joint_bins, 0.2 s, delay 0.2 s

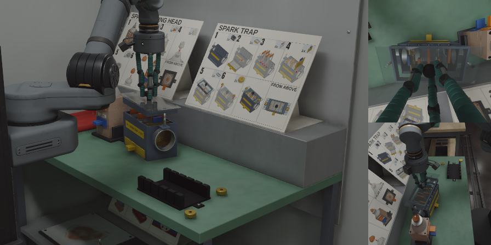R joints 36 -68 40 71 -23 82 -18, 558 147 194, -1 0 -100, -46 89 0, 30. Torso joints 846. Camera -563 -1228 625, 65 70 -29, 73 -68 1

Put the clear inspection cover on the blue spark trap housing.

130 127 128 130 129 126 128 0 128
